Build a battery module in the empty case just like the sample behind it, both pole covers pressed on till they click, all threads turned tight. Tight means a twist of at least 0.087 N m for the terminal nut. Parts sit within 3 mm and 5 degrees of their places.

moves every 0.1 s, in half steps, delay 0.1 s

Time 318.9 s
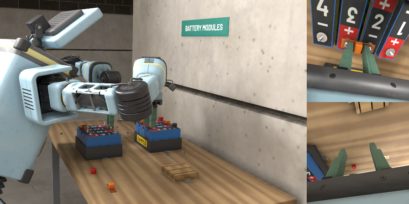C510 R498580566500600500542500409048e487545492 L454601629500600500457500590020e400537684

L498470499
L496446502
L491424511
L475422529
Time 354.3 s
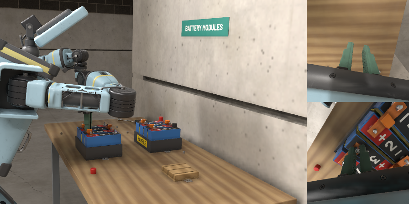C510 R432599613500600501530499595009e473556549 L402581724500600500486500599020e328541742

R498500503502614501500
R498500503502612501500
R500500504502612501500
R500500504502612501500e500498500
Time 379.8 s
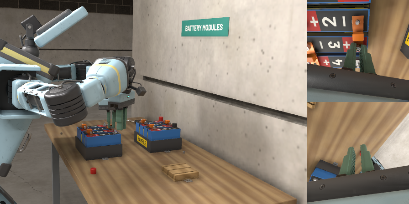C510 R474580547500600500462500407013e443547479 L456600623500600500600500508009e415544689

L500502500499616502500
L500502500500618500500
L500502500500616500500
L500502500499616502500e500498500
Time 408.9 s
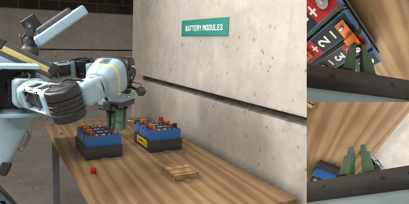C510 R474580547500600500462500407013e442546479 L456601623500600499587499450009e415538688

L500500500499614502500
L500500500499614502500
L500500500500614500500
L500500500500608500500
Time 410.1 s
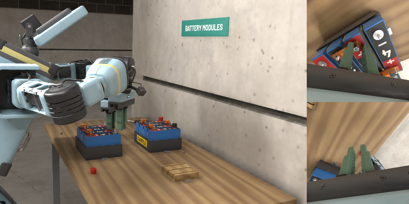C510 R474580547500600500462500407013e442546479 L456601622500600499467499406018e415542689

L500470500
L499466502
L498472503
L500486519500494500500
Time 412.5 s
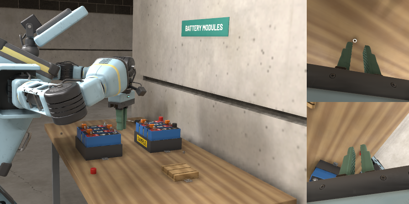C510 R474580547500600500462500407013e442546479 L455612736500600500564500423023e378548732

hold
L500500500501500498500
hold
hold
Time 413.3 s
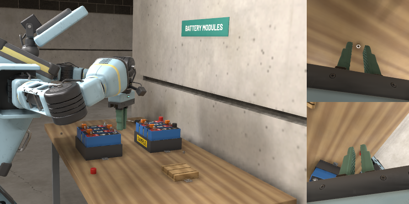C510 R474580547500600500462500407013e442546479 L454614737500600500558500418023e378550732

L487548483500544500500
L494546491498524499500
L498536496498510499500
L499522497
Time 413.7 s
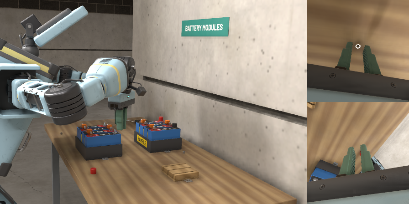C510 R474580547500600500462500407013e442546479 L452624734500600500530500404023e376554733

hold
L500502500
hold
hold
hold
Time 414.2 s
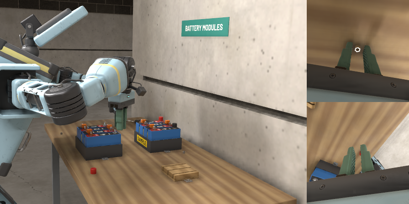C510 R474580547500600500462500407013e442546479 L452627734500600500528500404023e376556733

L500502500
Le504492500
L500502500502500501477
hold
hold
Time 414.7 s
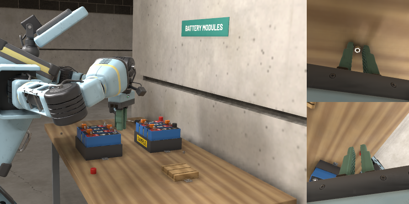C510 R474580547500600500462500407013e442546479 L452627733500600500528500404012e376554733

hold
L500498500
L500488500
L500474500
L500456500
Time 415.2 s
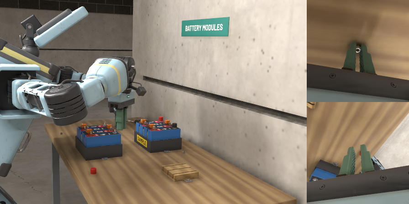C510 R474580547500600500462500407013e442546479 L452626733500600500528500404009e376554733

L498444499
L498450499
L500466500
L500484500
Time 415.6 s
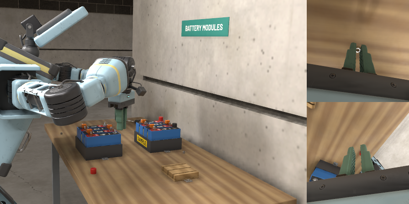C510 R474580547500600500462500407013e442546479 L451616734500600501529500404009e375550734

L500496500
hold
hold
B500498503
B501493512
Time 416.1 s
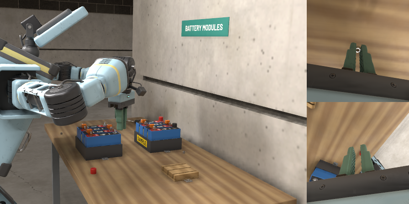C510 R474580547500600500462500407013e442546479 L451614734500600500529500404009e375549734

B501485524
B502478535
B502472543
B503469548
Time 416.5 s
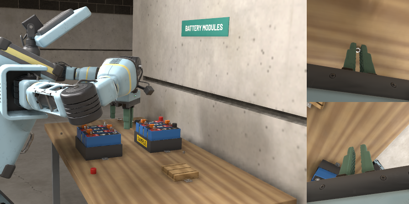C510 R481580551500600500470500405013e453546481 L443614735500600500536500407009e369549730

B503469550
B503470549
B503473544
B502478536
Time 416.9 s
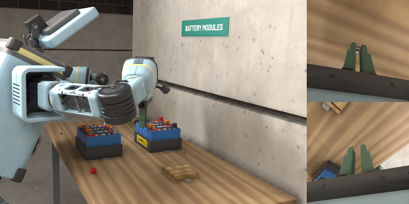C510 R494580560500600500484500401013e476546486 L429614736500600500550500413009e355549720

B501485525
B501492513
hold
hold
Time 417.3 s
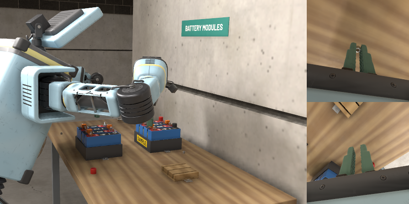C510 R499580564500600500491500400013e488546490 L422614736500600500555500417009e349549714

hold
hold
hold
hold
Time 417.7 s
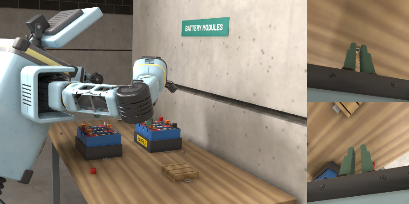C510 R498580564500600500491500400013e488546490 L422614736500600500555500417009e349549714

hold
L500498488500486500500
L501498471500470500500
L501494449500448500500
L500492430500428500500
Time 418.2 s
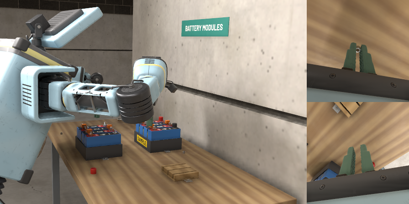C510 R498580564500600500491500400013e488546490 L423614733500600500564500423009e348549714

L501490421499418502500
L502490419499416502500
L502488419500416500500
L502486419500414500500e505486499
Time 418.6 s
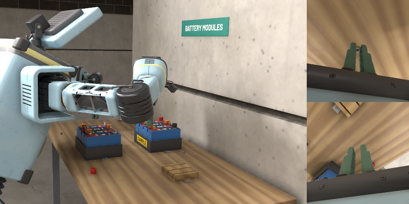C510 R498580564500600500491500400013e488546490 L423612717500600500596500470009e347548714

L502484419500414500500
L502482419499414502500
L502480419499414502500
L502478419500416500500
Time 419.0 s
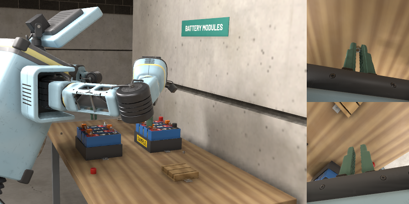C510 R498580564500600500491500400013e488546490 L424608699500600500594500533009e349545714

L502480419500416500500e525482494
L500480418500414500500
L502480419502414501500
L503480418500414500500
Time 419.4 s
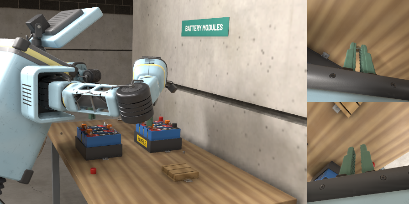C510 R498580564500600500491500400013e488546490 L425603681500600500556500583009e354542713

L502480419500414500500
L502480419500414500500e544476482
L502480419500414500500
L503482418500414500500
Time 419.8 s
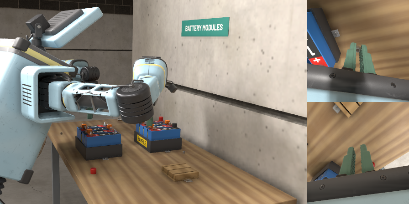C510 R498580564500600500491500400013e488546490 L426599663500600500495500600009e364538709

L504484416500412500500
L502486415500410500500
Re501500498 L502488415501410498500e555450456
L502490415501410498500e553436448
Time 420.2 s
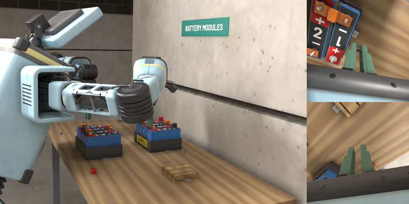C510 R498580564500600500491500400013e488546490 L427595645500600500435500576009e376534703

L501492417500412500500e551452447
L502496431500426500500e544474454
L502498450500446500500
L501506471498468499500
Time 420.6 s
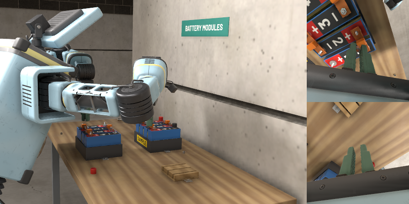C510 R498580564500600500491500400013e488546490 L427594627500600501403500524009e387523692

L500514488498486499500
L500514500
hold
hold
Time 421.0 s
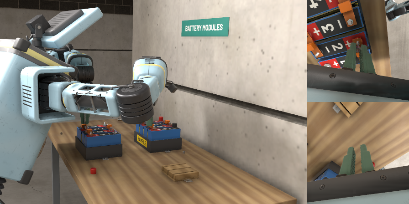C510 R498580564500600500491500400013e488546490 L427596623500600500400501509009e390524689

hold
L499502497
L499506495
L499506495
L499506497
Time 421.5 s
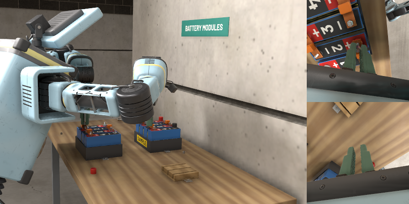C510 R498580564500600500491500400013e488546490 L427597623500600500400500509009e390524689

L500506500
L500506500
L500504500
L502502501
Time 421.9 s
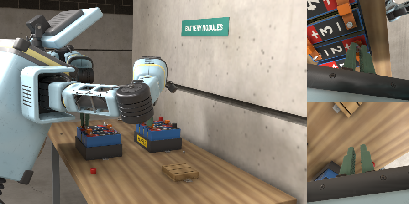C510 R498580564500600500491500400013e488546490 L427598623500600500400500509009e391525689

L501502503
hold
L498502499
hold
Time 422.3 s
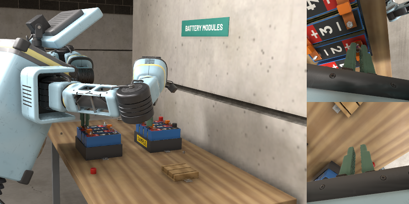C510 R498580564500600500491500400013e488546490 L427598623500600500400501509009e391525689

hold
L500504500
L500506500
L500506500
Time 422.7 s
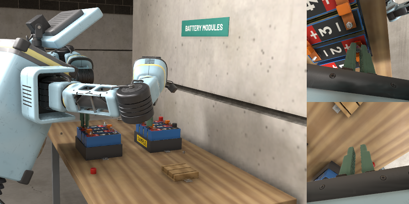C510 R498580564500600500491500400013e488546490 L427599623500600500400500509009e391525689

L500504500
hold
hold
L500500500500548500500
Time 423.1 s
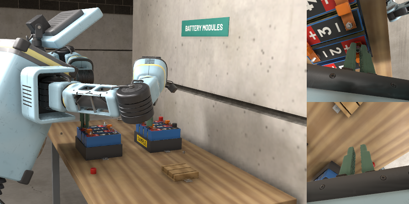C510 R498580564500600500491500400013e488546490 L427600623500600500400500509009e391526689

L500500500500596500500
L500500500500612500500e500516507
L500500500500614500500
L502500501500616500500
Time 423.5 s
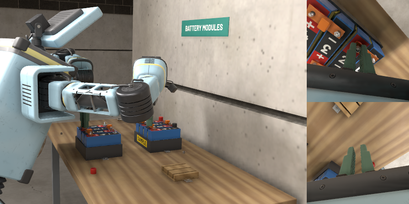C510 R498579564500600500491501400013e488546490 L427600623501600500428501570009e391529690

L502500501499616502500e501510505
L502500501500616500500
L502500501500616500500
L502500501500616500500
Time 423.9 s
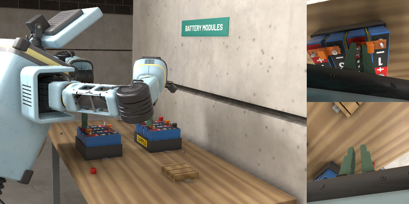C510 R498580564500600500491500400013e488546490 L427600623501600500507500600009e391531691

L502500501500616500500
L502500501500616500500e499506502
Re500502500 L502500501500616500500
L503500499499616502500
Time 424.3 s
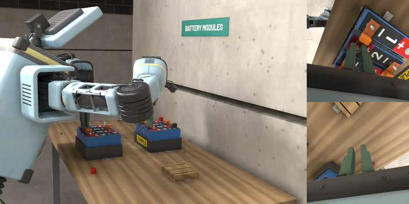C510 R498579564500600500491501400013e488546490 L427600623501600499581500559009e391534692

L503500499501616503500e503508499
Re500498500 L503500499500616500500
L503500499500616500500
L500500500500616500500e502512501
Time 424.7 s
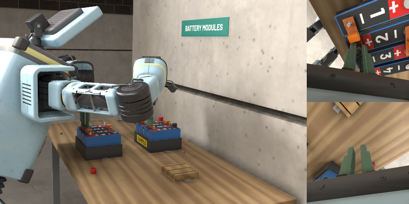C510 R498580564500600500491500400013e488545490 L427600623500600499597500476009e392537692

L500500500500616500500
L500500500499616502500e500502500
L500500500501616503500
L500500500502616501500
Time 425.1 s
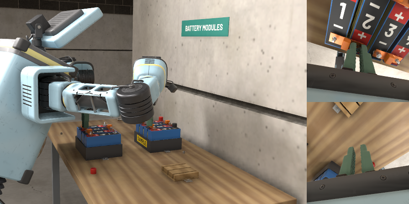C510 R498579564500600500491500400013e488546490 L428600623500600499544499410009e392539692

L500500500500616500500
L500500500500616500500
L500500500502608501500e503504499
L500500500502568501500
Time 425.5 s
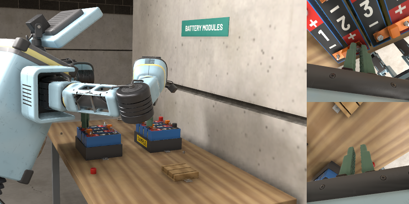C510 R498580564500600500491500400013e488546490 L428600623500600500460500408009e392541692

hold
L500500500500504500500
hold
hold
L500500500500500500510
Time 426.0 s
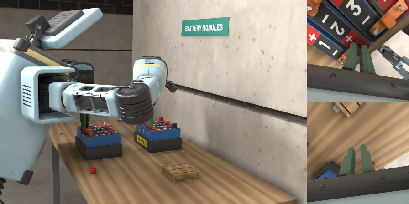C510 R498580564500600500491500400013e488547490 L428600623500600500442500418009e393541692

L500500500500500500505
L500498500
L499486502
L499478502500492500500
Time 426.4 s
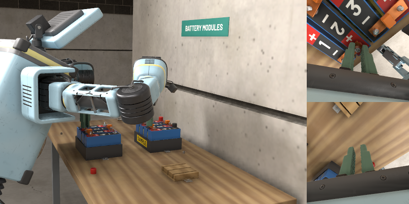C510 R498580564500600500491500400013e488547490 L428600623500600500442500418014e393541692

L499484502500450500500
L500494500500406500500e498484499
L500498500501386498500
L500500500501380498500
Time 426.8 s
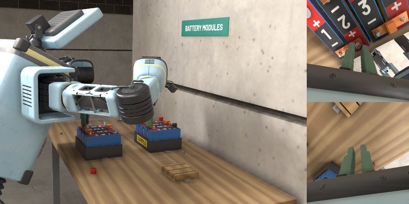C510 R498580564500600500491500400013e488546490 L427596623500600500475500403014e392539692

L498502499500380500500
L500500500498382499500e497482498
L500500500498382499500
L500500500500380500500
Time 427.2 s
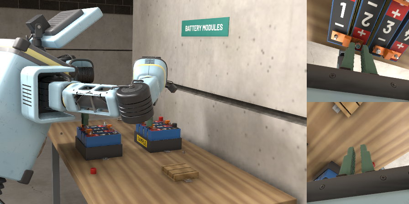C510 R498580564500600500491500400013e488546490 L427597623500600500560500420014e392536692

L500502500500380500500
L500498500501380498500
L500500500500382500500e499478497
L500500500500382500500
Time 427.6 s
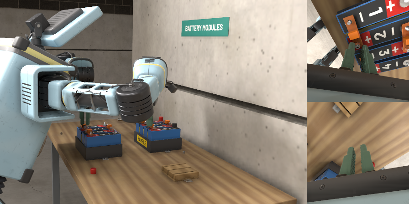C510 R498580564500600500491500400013e488545490 L427596623500600500600500497014e391533691

L500498500501380498500
L501498498501380498500
L500502500500382500500
L500500500500380500500
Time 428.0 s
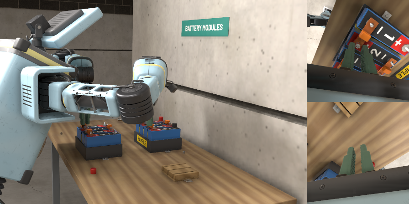C510 R498580564500600500491500400013e488546490 L427596623501600500565500576014e391529690

L500500500501380498500e497474493
L500500500501382498500
L500500500498382499500
L500500500498382499500
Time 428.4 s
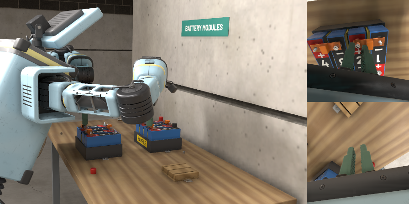C510 R498580564500600500491500400013e488547490 L427597623501600500481500598014e391524689

L500500500500382500500
L498500499500382500500e499472486
L500500500500380500500
L500502500500388500500
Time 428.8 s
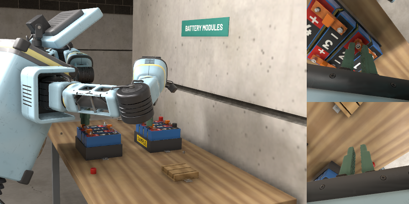C510 R498580564500600500491500400013e488546490 L427597623501600500412501547014e390520688

L500512500500430500500
L500520500
L500516500
L500506500500500500500
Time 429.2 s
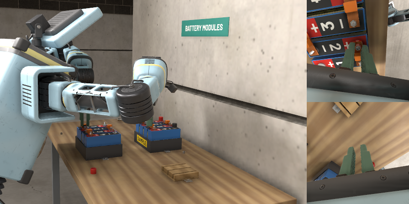C510 R498580564500600500491500400013e488546490 L427599623501600500400501495014e390518686

hold
hold
L500500500500500500486
hold
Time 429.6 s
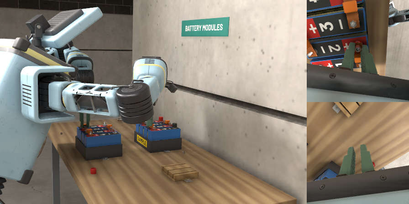C510 R498580564500600500491500400013e488546490 L427600623501600500400501495013e390518686

hold
hold
L500500500500528500500
L500500500500574500500
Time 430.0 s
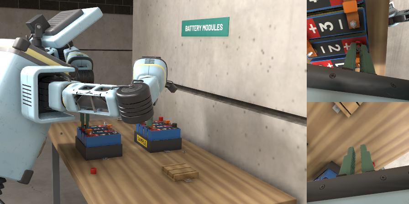C510 R498580564500600500491500400013e488546490 L427600623501600500400501498009e390518686

L500500500500606500500e502520508
L500500500500618500500
L500500500500618500500
L500500500500620500500e501518505
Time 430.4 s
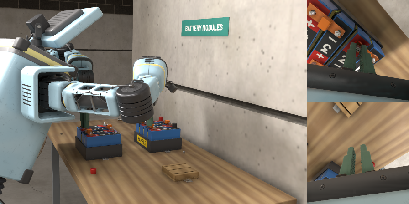C510 R498580564500600500491500400013e488546490 L427600623501600500428501569009e391522688

L500500500500618500500
L500500500502618501500
L500500500502620501500e502514504
L500500500499620502500
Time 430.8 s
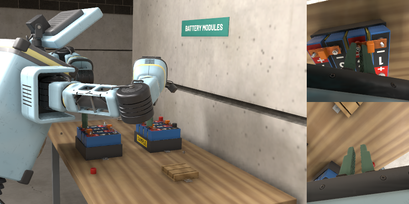C510 R498580564500600500491500400013e488546490 L427600623501600500509500600009e391527689

L500500500499618502500
L500500500500618500500e502516504
L500500500500620500500
L500500500500618500500
